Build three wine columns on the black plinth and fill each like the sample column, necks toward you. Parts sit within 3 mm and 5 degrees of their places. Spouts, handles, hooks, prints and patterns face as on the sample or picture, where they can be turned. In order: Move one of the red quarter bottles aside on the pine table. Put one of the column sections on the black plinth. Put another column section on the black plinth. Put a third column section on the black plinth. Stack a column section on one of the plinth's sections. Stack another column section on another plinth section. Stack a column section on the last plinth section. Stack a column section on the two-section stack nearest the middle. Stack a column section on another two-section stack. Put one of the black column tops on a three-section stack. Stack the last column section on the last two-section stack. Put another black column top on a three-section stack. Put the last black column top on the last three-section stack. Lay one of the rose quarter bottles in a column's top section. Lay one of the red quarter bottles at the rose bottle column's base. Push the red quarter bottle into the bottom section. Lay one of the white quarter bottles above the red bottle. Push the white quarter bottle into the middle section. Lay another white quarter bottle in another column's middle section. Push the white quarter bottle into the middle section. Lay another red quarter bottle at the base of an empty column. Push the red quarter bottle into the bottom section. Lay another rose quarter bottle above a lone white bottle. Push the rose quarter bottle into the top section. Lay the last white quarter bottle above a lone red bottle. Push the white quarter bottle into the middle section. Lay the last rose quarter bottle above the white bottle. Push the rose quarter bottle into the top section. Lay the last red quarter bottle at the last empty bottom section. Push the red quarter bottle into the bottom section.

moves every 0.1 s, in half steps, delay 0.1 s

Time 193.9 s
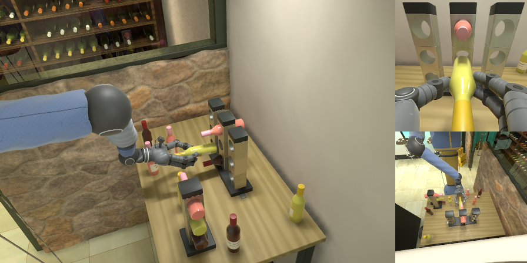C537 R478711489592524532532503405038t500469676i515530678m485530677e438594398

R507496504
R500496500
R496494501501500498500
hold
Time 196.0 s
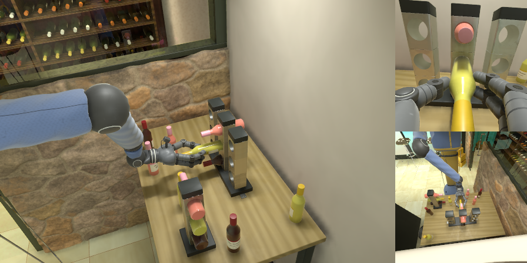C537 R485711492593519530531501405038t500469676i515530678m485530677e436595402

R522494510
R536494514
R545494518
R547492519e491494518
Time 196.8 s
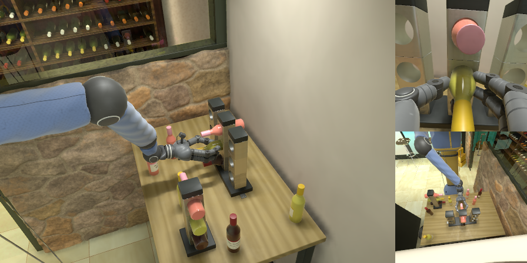C537 R502711497594519530530501405038t500469676i515530678m485530677e434592407

R499494502
hold
hold
hold
hold
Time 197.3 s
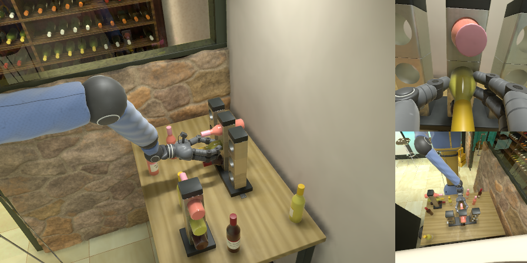C537 R502711498593519530531501405038t500469676i515530678m485530677e434592407

R498494499
R497494497
R496496499
hold
hold
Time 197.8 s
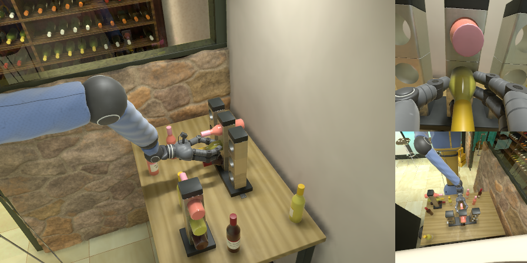C537 R502711497593519530531501405038t500469676i515530678m485530677e434591407

hold
R498498501t500510497i500491497m500492498e501510498
Rt500499500i500499500m500499500e502514492
Rt500499500i500502500m500501500
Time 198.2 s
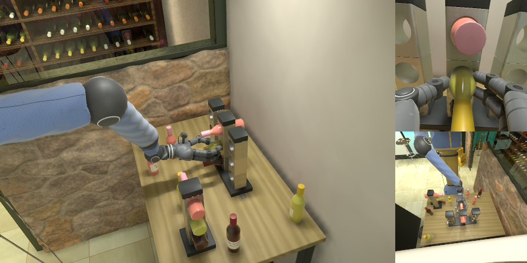C537 R502712497593519530531501405040t500468676i515531678m485530678e434593405

R498496499500500500500t500498500i500503500m500503500
Rt500498500i500504500m500504500
R496498501t500492500i500508500m500508500
Rt500491500i500507500m500508500
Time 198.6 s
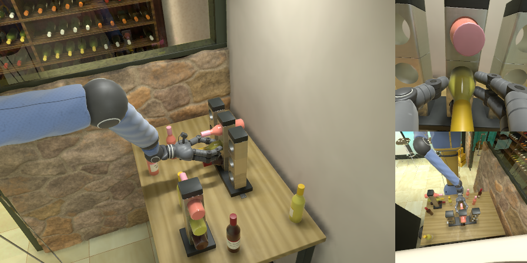C537 R502711497593519530531501405049t500464677i515536678m485535678e435592405

Rt500494500
hold
R497498503
hold
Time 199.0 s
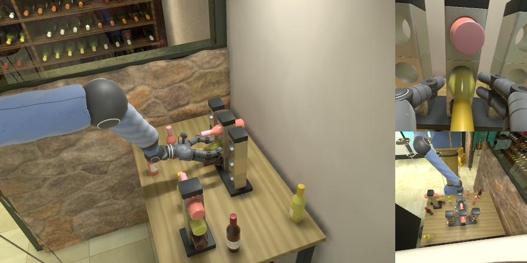C537 R502712497593519530531501405060t500458677i515540678m485540678e434593405

hold
hold
R471496492
R445496483
R424498473
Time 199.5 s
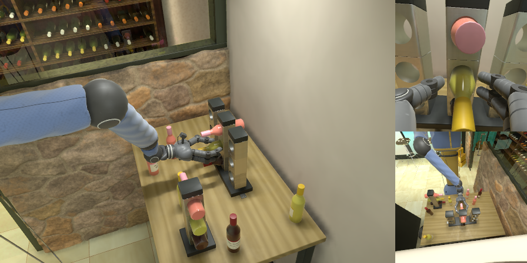C537 R498712496593519530531501405060t500458677i515540678m485540678e435593403

R417498469
R429498472
R443500474
R459502468
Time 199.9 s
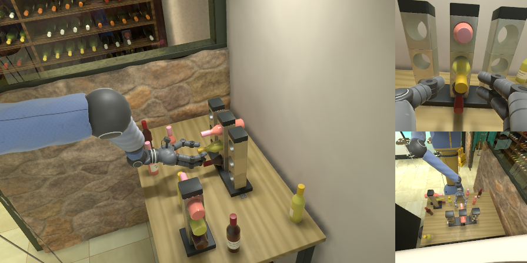C537 R483711490593519530531501405060t500458677i515540678m485540678e438597395

R474500460
R494498455
R505498460
R506498477
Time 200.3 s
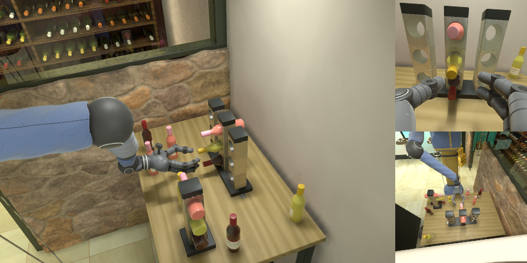C537 R479712481593519530531501405060t500458677i515540678m485540678e441596390

R502498494
hold
hold
hold
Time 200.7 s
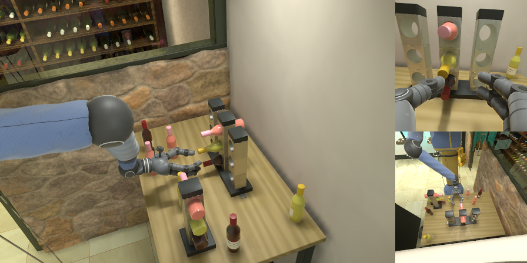C537 R480712479593519530531501405060t500458677i515540678m485540678e441595389

hold
R505496503
R515494506
R521494508
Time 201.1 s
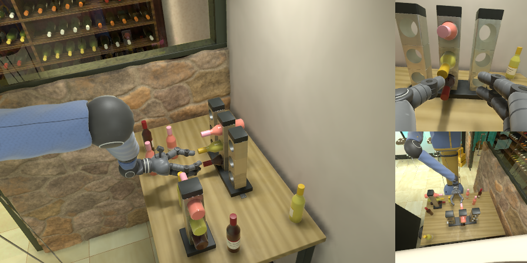C537 R481712479594519530531501405060t500458677i515540678m485540678e440594390

R518498509
R514498508
R511496505
R507496504
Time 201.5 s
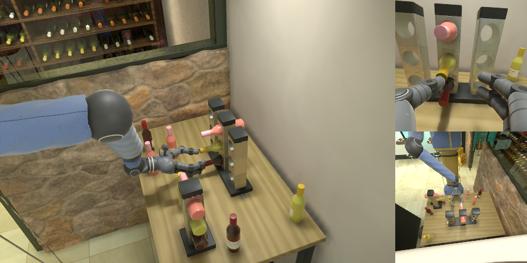C537 R485712481593519530531501405060t500458677i515540678m485540678e440593393

R505496503
hold
R499498502
R499498502
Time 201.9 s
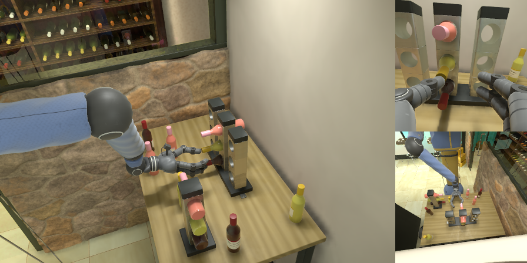C537 R487712481593519530531501405060t500458677i515540678m485540678e440592393

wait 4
Rt500499500
hold
R498496501
hold
hold
hold
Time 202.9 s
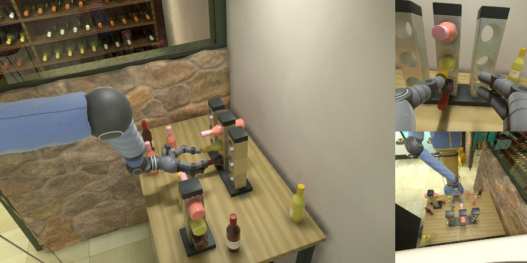C537 R487711481593519530531501405060t500457677i515540678m485540678e440592393

R484496498t500493500i500507500m500506500
R472496497504502501500t500492500
R474492503512506503500t500495500i500505500
R484486514519508505500t500499500
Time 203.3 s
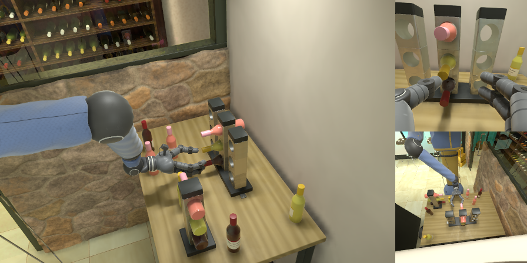C537 R483711481594519529529505404073t500451677i515546678m485545678e441595390

R487484519527510507500t500501500
R485480525533512509500
R485480525535514509500
R485480525533514509500
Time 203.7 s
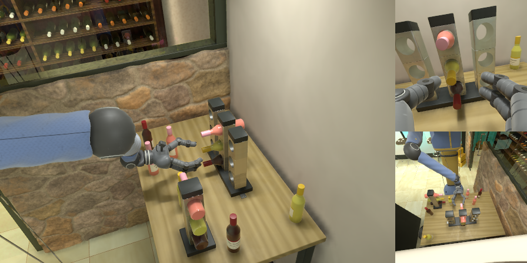C537 R481707485595520524518529406072t500451677i515546678m485546678e441603383

R485480523533514509500
R486480521533514507500
R484482521533514507500
R486480521533514507500
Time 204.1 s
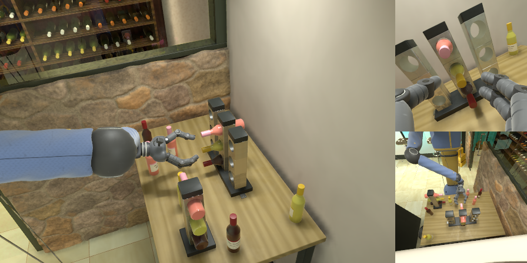C537 R478703490596521518504552415072t500451677i515546678m485546678e440612379

R485482517535512507500
R486482515536514506500
R486484513534514505500
R487484511533514507500
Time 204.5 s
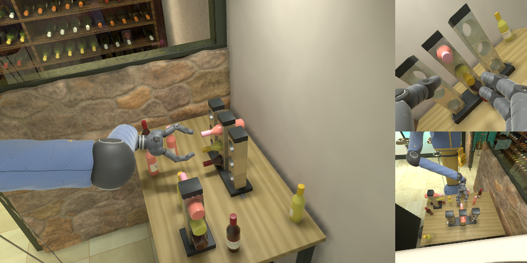C537 R476700493596523513492573432072t500451677i515546678m485546678e439618377

R485484508531514506500
R486486505532516504500
R485488500534516505500
R486488498533516507500
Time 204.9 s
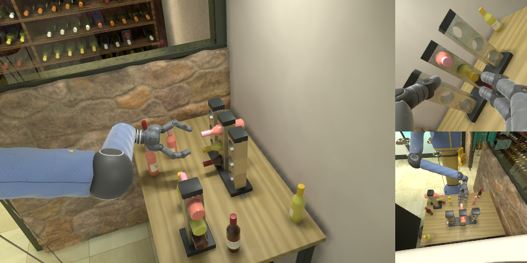C537 R473697493596526508480587454072t500451677i515546678m485546678e437625374

R487488494533516507500
R486492490531516506500
R487490486531516506500
R486494482531516506500e497514479
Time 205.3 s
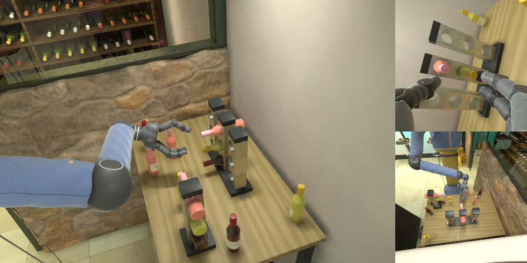C537 R471696491595531502470593480072t500451677i515546678m485546678e436631370

R487494480531518506500
R487494478531518506500
R488496474531518506500
R489498472531518506500
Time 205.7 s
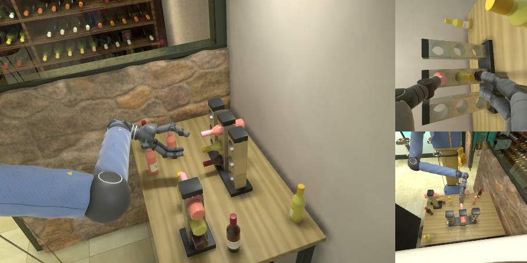C537 R469695485593536498464593508072t500451677i515546678m485546678e435635365

R491498471531520506500
R492498469531520508500
R491498471531518508500
R492500469531518506500
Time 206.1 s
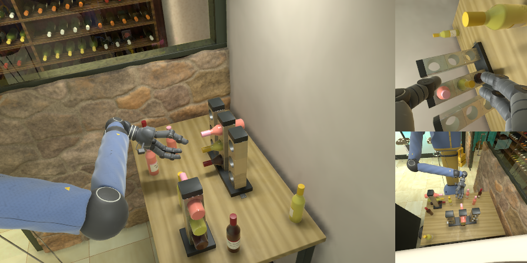C537 R467696478590544494461585535072t500451677i515546678m485546678e433640357

R492500469531520506500
R494500469529520508500
R495500472529520508500
R497498474531520506500
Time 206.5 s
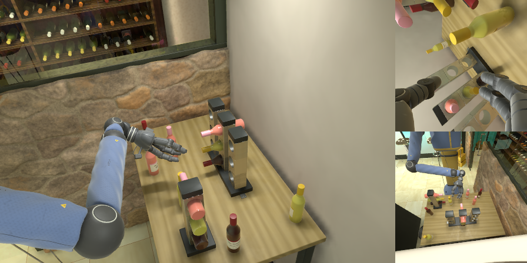C537 R466696471586551492463571560072t500451677i515546678m485546678e431646349

R497500472531520506500
R497498474529520506500e489520470
R497500474529522508500e486522474
R499498475529522508500e483524471
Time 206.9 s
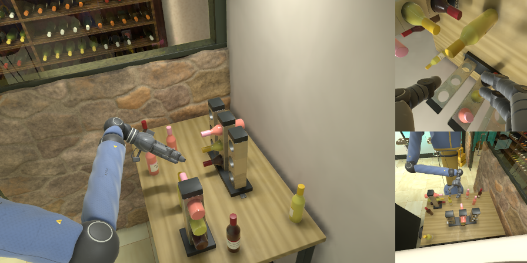C537 R466697465581558492470553580072t500451677i515546678m485546678e428650342

R498498477529522506500e481528470
R498498477529522506500e481530472
R500498477528522505500
R499500479527522507500
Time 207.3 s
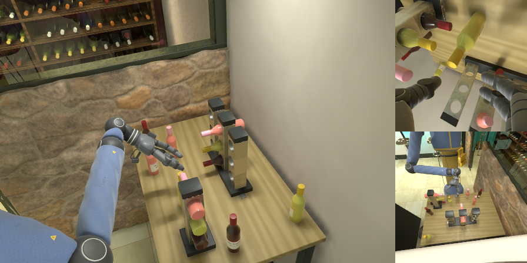C537 R466697459576565492483532593072t500451677i515546678m485546678e424656336

R501498482529524508500
R499500479527524507500
R501500482526524505500
R500502484526522505500
